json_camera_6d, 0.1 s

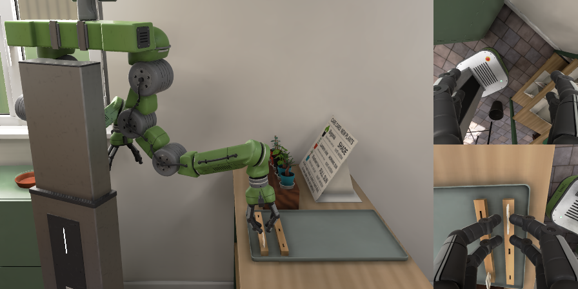R 153 266 1454, 13 94 30, -99 12 5, 10, tips 19 -13 146, 18 13 146, -18 13 146, -18 -13 147. L -408 84 1951, 1 95 31, 82 -18 54, 126, tips 18 74 147, 18 -74 147, -18 -74 147, -18 74 147. Base. Camera 797, -1 -95 -31
{"right": {"position": [0.153, 0.266, 1.454], "rotation": [-0.013, 0.308, -0.951, -0.991, 0.122, 0.053], "gripper": 0.010, "thumb": [0.019, -0.013, 0.146], "index": [0.018, 0.013, 0.146], "middle": [-0.018, 0.013, 0.146], "ring": [-0.018, -0.013, 0.147]}, "left": {"position": [-0.408, 0.084, 1.951], "rotation": [-0.570, -0.250, 0.783, 0.821, -0.184, 0.540], "gripper": 0.126, "thumb": [0.018, 0.074, 0.147], "index": [0.018, -0.074, 0.147], "middle": [-0.018, -0.074, 0.147], "ring": [-0.018, 0.074, 0.147]}, "base": [0.000, 0.000, 0.000]}

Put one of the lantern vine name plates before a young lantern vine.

{"right": {"position": [0.153, 0.270, 1.456], "rotation": [-0.013, 0.308, -0.951, -0.991, 0.122, 0.053], "gripper": 0.010, "thumb": [0.019, -0.014, 0.146], "index": [0.018, 0.014, 0.146], "middle": [-0.018, 0.013, 0.147], "ring": [-0.018, -0.013, 0.147]}, "left": {"position": [-0.408, 0.083, 1.951], "rotation": [-0.570, -0.249, 0.783, 0.821, -0.184, 0.540], "gripper": 0.126, "thumb": [0.018, 0.074, 0.147], "index": [0.018, -0.074, 0.147], "middle": [-0.018, -0.074, 0.147], "ring": [-0.018, 0.074, 0.147]}, "base": [0.000, 0.000, 0.000]}
